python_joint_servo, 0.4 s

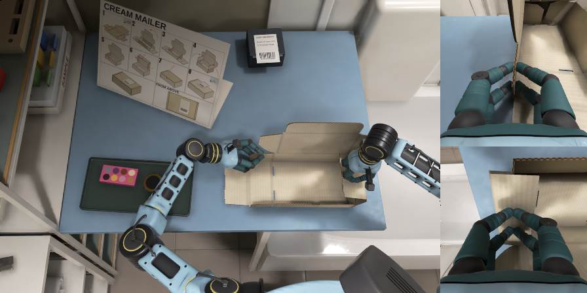R joints 74 36 -69 101 79 -103 -30, 468 -124 951, 1 1 -100, -4 100 1, 0, tips 19 -7 132, 19 6 130, -19 6 130, -19 -7 132. L joints 44 54 -54 84 128 -57 7, 531 155 901, 17 -88 -44, -99 -16 -5, 0, tips 18 9 129, 19 -4 130, -19 -5 129, -19 8 130. Torso joints 673. Base. Camera -14 242 2159, 41 2 -91, 5 -100 0
right.servo_j([1.297, 0.626, -1.209, 1.764, 1.385, -1.794, -0.532])
right.gripper.move(0.000)
right.move_thumb(0.019, -0.007, 0.132)
right.move_index(0.019, 0.006, 0.130)
right.move_middle(-0.019, 0.006, 0.130)
right.move_ring(-0.019, -0.007, 0.132)
left.servo_j([0.766, 0.937, -0.945, 1.466, 2.237, -0.990, 0.117])
left.gripper.move(0.000)
left.move_thumb(0.018, 0.009, 0.129)
left.move_index(0.019, -0.004, 0.130)
left.move_middle(-0.019, -0.005, 0.129)
left.move_ring(-0.019, 0.008, 0.130)
torso.move(0.673)
base.move(0.000, 0.000, 0.000)

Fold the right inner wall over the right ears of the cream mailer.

right.servo_j([1.263, 0.630, -1.236, 1.748, 1.352, -1.761, -0.551])
right.gripper.move(0.001)
right.move_thumb(0.019, 0.006, 0.125)
right.move_index(0.019, -0.009, 0.123)
right.move_middle(-0.019, -0.009, 0.123)
right.move_ring(-0.019, 0.012, 0.122)
left.servo_j([0.772, 0.927, -0.944, 1.447, 2.240, -1.000, 0.112])
left.move_thumb(0.018, -0.008, 0.120)
left.move_index(0.019, 0.026, 0.107)
left.move_middle(-0.019, 0.022, 0.110)
left.move_ring(-0.019, -0.023, 0.108)
torso.move(0.671)
